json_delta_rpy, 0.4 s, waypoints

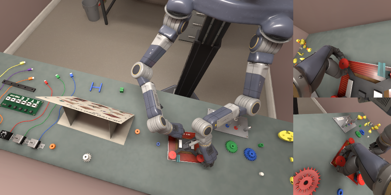R 498 -52 46, 0 0 -100, -38 92 0, 36, tips 15 22 124, 24 73 125, 7 73 125, -10 40 62, -21 39 56. L 586 123 46, 0 0 -100, -62 -79 0, 35, tips 16 -21 124, 23 -72 125, 6 -72 125, -10 -40 62, -21 -39 56. Base. Camera 789 -143 921, -45 -12 -88, -32 95 3

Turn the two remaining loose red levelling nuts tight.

{"right": {"position": {"x": -0.7, "y": -0.6, "z": -0.5}, "rotation": {"roll": 0.1, "pitch": -0.5, "yaw": -49.4}, "grip": 0.21, "thumb": {"thumb_x": 1.6, "thumb_y": 16.1, "thumb_z": -3.9}, "index": {"index_x": -1.0, "index_y": -8.6, "index_z": -1.9}, "middle": {"middle_x": -1.0, "middle_y": -8.4, "middle_z": -2.4}, "ring": {"ring_x": 0.1, "ring_y": 0.4, "ring_z": -4.2}, "little": {"little_x": -0.2, "little_y": 0.6, "little_z": -3.2}}, "left": {"position": {"x": -0.8, "y": 0.1, "z": 0.0}, "rotation": {"roll": -0.1, "pitch": -0.1, "yaw": -49.0}, "grip": 0.21, "thumb": {"thumb_x": 1.0, "thumb_y": -15.2, "thumb_z": -3.1}, "index": {"index_x": -1.0, "index_y": 9.8, "index_z": -2.1}, "middle": {"middle_x": -0.2, "middle_y": 7.3, "middle_z": -2.0}, "ring": {"ring_x": 0.0, "ring_y": -0.4, "ring_z": -4.3}, "little": {"little_x": 0.0, "little_y": -0.2, "little_z": -2.3}}, "base": {"forward": 0.0, "left": -0.1, "turn_left": 0.0}}
